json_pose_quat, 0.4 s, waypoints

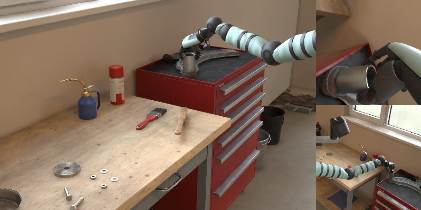R 789 223 165, 44 -27 -86, 62 78 7, 36, tips 14 12 124, 24 81 126, 5 45 62, -12 43 55, -28 40 51. Base. Camera -929 1134 677, 85 -37 -37, -40 -92 -1
{"arm": {"position": [0.789, 0.223, 0.165], "rotation": [0.262, 0.325, 0.907, -0.053], "gripper": 0.036, "thumb": [0.014, 0.012, 0.124], "index": [0.024, 0.081, 0.126], "middle": [0.005, 0.045, 0.062], "ring": [-0.012, 0.043, 0.055], "little": [-0.028, 0.040, 0.051]}, "base": [0.000, 0.000, 0.000]}

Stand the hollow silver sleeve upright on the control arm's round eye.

{"arm": {"position": [0.787, 0.226, 0.202], "rotation": [0.262, 0.325, 0.907, -0.052], "gripper": 0.049, "thumb": [0.015, 0.002, 0.124], "index": [0.025, 0.091, 0.126], "middle": [0.005, 0.043, 0.068], "ring": [-0.012, 0.041, 0.060], "little": [-0.027, 0.038, 0.055]}}
